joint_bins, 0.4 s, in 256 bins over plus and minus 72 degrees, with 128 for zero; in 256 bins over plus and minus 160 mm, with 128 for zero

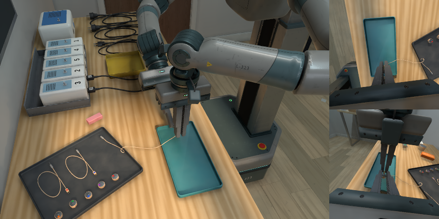R joints 66 -16 -83 67 83 -39 156, 508 452 60, -8 83 -55, 100 9 0, 15. L joints 62 75 -64 111 82 -91 129, 505 486 55, 2 0 -100, 100 7 2, 5. Torso joints 649. Camera 673 958 605, -19 -71 -68, -97 26 0

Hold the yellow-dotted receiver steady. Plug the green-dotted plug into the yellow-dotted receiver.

128 128 128 128 128 128 128 1 128 128 128 129 128 128 129 0 128
